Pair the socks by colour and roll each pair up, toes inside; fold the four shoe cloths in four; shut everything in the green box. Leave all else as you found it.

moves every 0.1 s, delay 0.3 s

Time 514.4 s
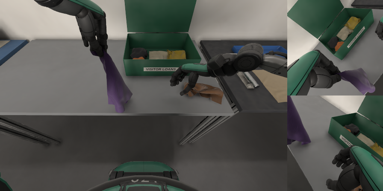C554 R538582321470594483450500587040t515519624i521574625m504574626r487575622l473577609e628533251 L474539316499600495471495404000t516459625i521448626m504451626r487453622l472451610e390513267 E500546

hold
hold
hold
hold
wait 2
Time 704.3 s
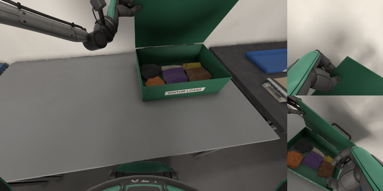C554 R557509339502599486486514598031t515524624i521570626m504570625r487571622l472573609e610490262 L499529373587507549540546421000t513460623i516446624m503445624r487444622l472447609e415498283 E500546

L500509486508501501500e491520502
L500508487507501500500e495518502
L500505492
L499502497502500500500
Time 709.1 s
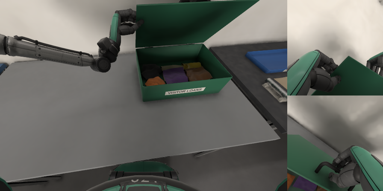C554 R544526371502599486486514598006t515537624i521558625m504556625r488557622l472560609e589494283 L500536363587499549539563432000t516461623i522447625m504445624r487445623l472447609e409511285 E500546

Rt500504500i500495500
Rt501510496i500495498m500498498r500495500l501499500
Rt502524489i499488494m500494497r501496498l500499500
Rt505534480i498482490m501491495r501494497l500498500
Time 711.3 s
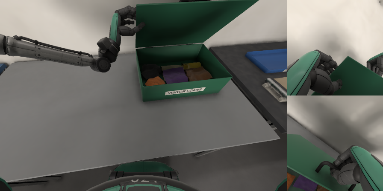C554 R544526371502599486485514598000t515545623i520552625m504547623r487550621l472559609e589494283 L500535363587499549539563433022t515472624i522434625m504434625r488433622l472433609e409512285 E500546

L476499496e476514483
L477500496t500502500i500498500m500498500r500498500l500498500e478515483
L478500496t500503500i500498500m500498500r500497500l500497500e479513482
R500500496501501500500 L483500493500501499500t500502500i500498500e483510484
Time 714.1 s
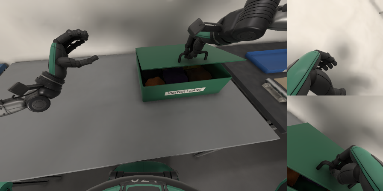C554 R548561342498598519486481597000t515547622i524552625m504547623r487550621l473560609e621508258 L459543332587499549538563432062t515492624i521415625m504415625r488414621l472412609e376531235 E500546

R499516494503501500500l502498500e503515500
R499514495503500500500l502498500e503511499
R500512495503500500500e501506499
R499510496502501500500e501505501
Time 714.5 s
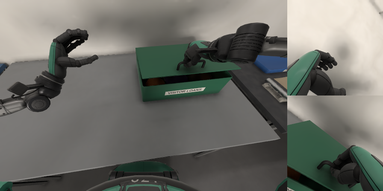C554 R548570340497597525486474596000t514547622i520554625m504547623r487550622l472561609e624516256 L459543332587499549538563433062t515492624i521415625m504415625r488414621l472412609e376532235 E500546

R499508497502501500500e500505501
hold
R499501498
hold
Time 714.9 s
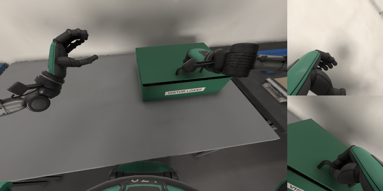C554 R548575339496596529486471595000t514548622i520554625m504547623r487550621l473561609e625518256 L459543332587499549538563433062t515492624i521415625m504415625r488414621l472412609e376531235 E500546

Rl501497499
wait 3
L499499498
Rr501497499
hold
hold
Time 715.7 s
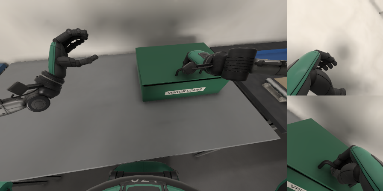C554 R548576339496595530486470594000t514548622i520554625m504547623r487550621l472561609e625518256 L459543331587499549538563433062t515492624i521415625m504415625r488414621l472412609e376531234 E500546

R500501499
R500502499l501497499
R500503499
R500503499i500481491 L500499499
R500503499l501498500
R500504499
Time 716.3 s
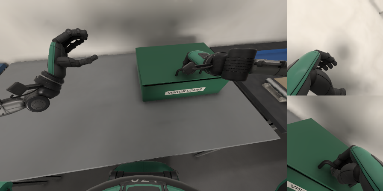C554 R548576339496595530486470594000t514548622i520554625m504547623r488550622l473561609e625518256 L459543331587499549538563433062t515492624i521415625m504415625r488414621l472412609e376531234 E500546

R500504499
R501504499i501480491l500497499
R501503499i501479490r500497498l500499500
Rr500497498l500499500
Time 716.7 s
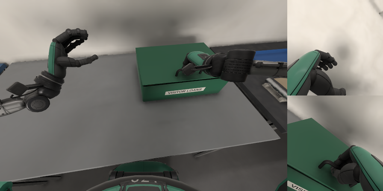C554 R548577339496595530486470594000t514548622i518555625m504547623r488549621l472562609e625519256 L459543331587499549538563433062t515492624i521415625m504415625r488414621l472412609e376531234 E500546

hold
Rl501498500
Ri497480491
R501502499
R501503499
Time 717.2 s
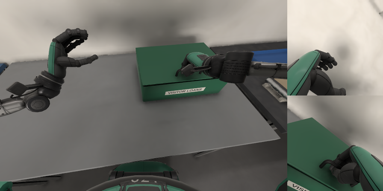C554 R548578339496595530486470594000t515550621i522554625m504548624r487548620l472561609e625519257 L459543331587499549538563433062t515492624i521415625m504415625r488414621l472412609e376531234 E500546

R501504499l500498499
hold
R501504499
R501505499l501499500
R501505499
R501505499
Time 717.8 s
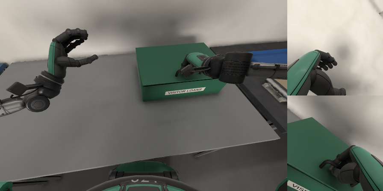C554 R548578339496595530486470594000t515551621i523553625m504548623r488548620l472560609e625519257 L459543331587499549538563433062t515492624i521415625m504415625r488414621l472412609e376531234 E500546

R501505499
hold
R501504499
Rr501499500
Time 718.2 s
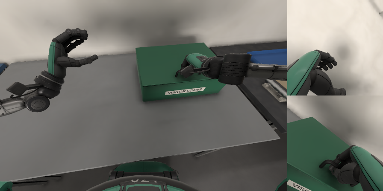C554 R548579339496595530486470594000t515550621i523553625m504548623r488547620l472560609e625519257 L459543331587499549538563433062t515492624i521415625m504415625r488414621l472412609e376531234 E500546

hold
Ri496480490
hold
R501503499
R501504499
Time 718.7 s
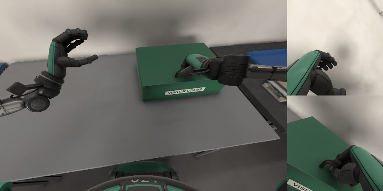C554 R548579339496595530486470594000t515550621i523553625m504548623r488548620l472560609e625520257 L459543331587499549538563433062t515492624i521415625m504415625r488414621l472412609e376531234 E500546

R501505499e502505499
Re502507499
R502505500
hold
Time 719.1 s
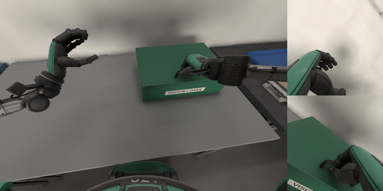C554 R548580339496595530486470594000t515550621i521554625m504548623r488548620l472560609e625520257 L459543331587499549538563433062t515492624i521415625m504415625r488414621l472412609e376532234 E500546

hold
hold
R502504499t504520489i499484493m501494498l500499500
R502502499t501507497i499494498m500498499r500499500
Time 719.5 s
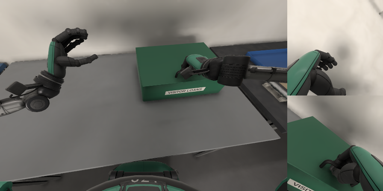C554 R548580339496595530486469594000t514550621i521554625m504548623r488547620l473560609e625521257 L459542331587499549538563433062t515492624i521415625m504415625r488414621l472412609e376531234 E500546

R501502500t500499500i499501500m500501500r500501500l500501500
R501501500t499500500m499500500
Rt499499499i499500499m500501500r500501500l500501500
R501500500t499500500m500501500
R501499500t499496500i499502499m500504500r500504500l500503500
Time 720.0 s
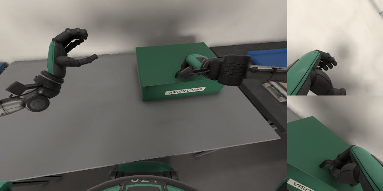C554 R548580338496595530486470594000t515549621i522556626m504548623r488548620l472561609e625521257 L459542331587499549538563433062t515492624i521415625m504415625r488414621l472412609e376531234 E500546

R501498500t499495501m500505501r500506500l500504500 L500500500
Rt499486502i500506500m500509501r500509500l500509500
R500498500t499488503i500501500m500508502r499507501l500503500
R500498500t499485503i500506500m500510501r499510501l500507500
